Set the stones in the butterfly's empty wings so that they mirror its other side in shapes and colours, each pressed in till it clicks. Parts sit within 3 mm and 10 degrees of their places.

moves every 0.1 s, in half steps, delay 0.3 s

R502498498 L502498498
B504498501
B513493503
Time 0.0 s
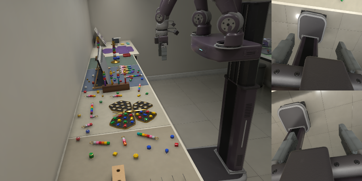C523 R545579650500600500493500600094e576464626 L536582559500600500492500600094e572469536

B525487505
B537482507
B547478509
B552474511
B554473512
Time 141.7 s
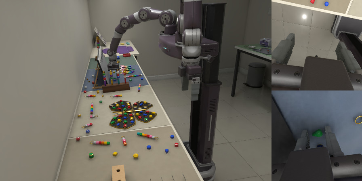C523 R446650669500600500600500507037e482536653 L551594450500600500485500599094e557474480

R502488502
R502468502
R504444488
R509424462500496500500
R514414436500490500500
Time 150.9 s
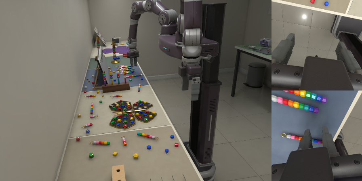C523 R487634701500600499584501555026e504512678 L552594450500600500485500599094e558474480

R494516574504506500500
R497520542
R500518518502502502500
R500510506
hold
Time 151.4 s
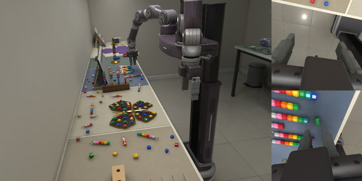C523 R485639727500600499588500548026e509529687 L552594450500600500485500599094e558474480

hold
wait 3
R500498498
R500498496
hold
hold
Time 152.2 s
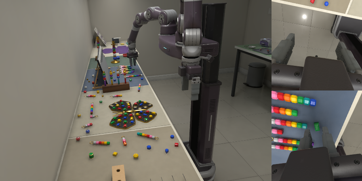C523 R485641728500600500588500548026e510533688 L552594450500600500485500599094e558474480

hold
R502514500
R504530500
R504536500
R502534500500502500500
R500524500
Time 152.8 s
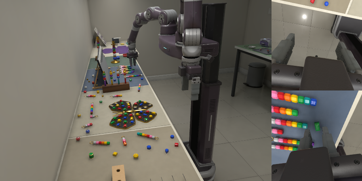C523 R485643728500600500588500548026e510534688 L552594450500600500485500599094e558474480

R500514498
hold
hold
hold
R502498500500500500474
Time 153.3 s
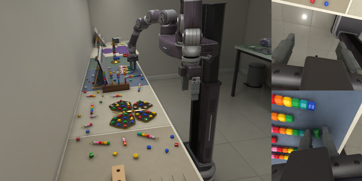C523 R485650728500600500588500547026e510543687 L552594450500600500485500599094e558474480

hold
hold
R500498498
R500488498
R500468500
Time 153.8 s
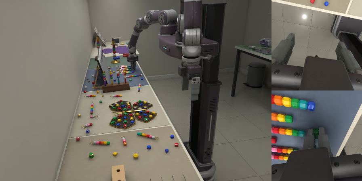C523 R485651728500600500588500547011e510543687 L552594450500600500485500599094e558474480

R496448484502498500500
R487436454
R476436423498496500500
R470446401498494500500
R467454389498494498500
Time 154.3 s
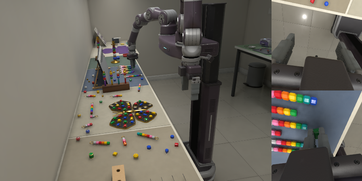C523 R484643725499600501588500548011e509535687 L552594450500600500485500599094e558474480

R467456385498494498500
R469458383498492500500
R471458383498492500500
R473458383498490500500
R473460385498490500500
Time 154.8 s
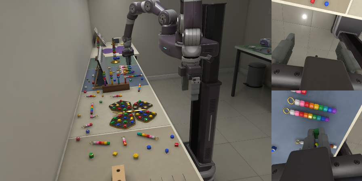C523 R476629698500600501585499552011e500513675 L551594450500600500485500599094e558474480

R473460385498490500500
R475458383496490500500
R477458383496490500500
R477458381498488498500
R479460381498488498500
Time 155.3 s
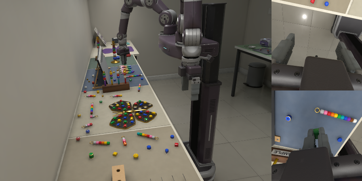C523 R468619667500600501580499560011e493499655 L552594450500600500485500599094e558474480

R481460383498488500500
R481462381498488500500
R481466379498490500500
R483476378498490500500
R483484378498488500500
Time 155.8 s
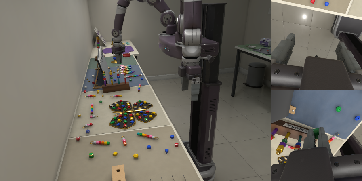C523 R461608636500600501573499568011e491489633 L551595450500600500485500599094e558474480

R487494376498488500500
R487506376496488500500
R489524380496490500500
R491544388498492502500
R491560394498492502500
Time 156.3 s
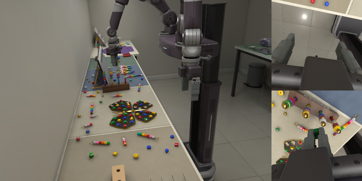C523 R457604603500600502566499575011e492486611 L551595450500600500485500599094e558474480

R493570398498492500500
R496574400498492500500
R496576402496492502500
R496576402496494502500
R498574402498494502500
